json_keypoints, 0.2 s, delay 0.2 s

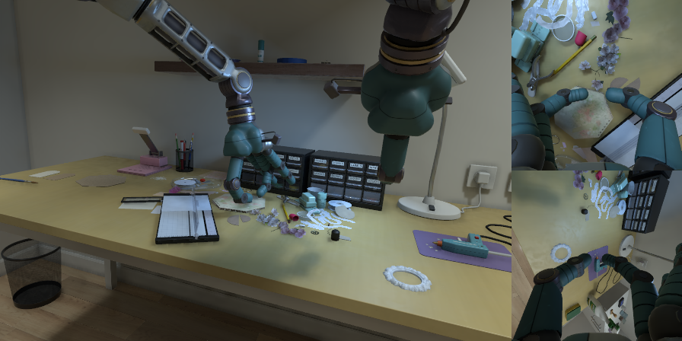R 626 -534 236, 64 -1 -77, 77 -1 64, 22, tips 0 -26 232, 37 164 207, 0 24 234, -37 164 207. L 828 -187 48, 1 -22 -98, -96 28 -7, 35, tips 0 33 208, 37 -164 207, 0 -30 211, -37 -164 207. Camera -52 -492 349, 92 32 -22, 34 -94 5
{"right": {"points": [548.9, -533.0, 328.0, 610.0, -534.0, 222.6, 642.2, -534.5, 249.7], "thumb": [0.0, -26.5, 231.8], "index": [36.8, 163.8, 206.7], "middle": [0.0, 23.9, 234.5], "ring": [-36.8, 163.8, 206.7]}, "left": {"points": [827.0, -160.4, 164.7, 801.9, -179.3, 45.6, 854.7, -194.5, 49.6], "thumb": [0.0, 33.3, 208.0], "index": [36.8, -164.2, 206.8], "middle": [0.0, -30.0, 210.6], "ring": [-36.8, -164.2, 206.8]}}

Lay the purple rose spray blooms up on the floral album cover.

{"right": {"points": [549.0, -533.0, 327.9, 610.0, -533.9, 222.4, 642.4, -534.5, 249.6], "thumb": [0.0, -27.3, 232.4], "index": [36.9, 163.7, 207.1], "middle": [0.0, 24.7, 234.9], "ring": [-36.9, 163.7, 207.1]}, "left": {"points": [827.9, -162.5, 134.2, 802.8, -181.6, 15.1, 856.2, -196.1, 19.2], "thumb": [0.0, 33.3, 207.6], "index": [36.9, -163.7, 206.2], "middle": [0.0, -29.8, 210.6], "ring": [-36.9, -163.7, 206.2]}}
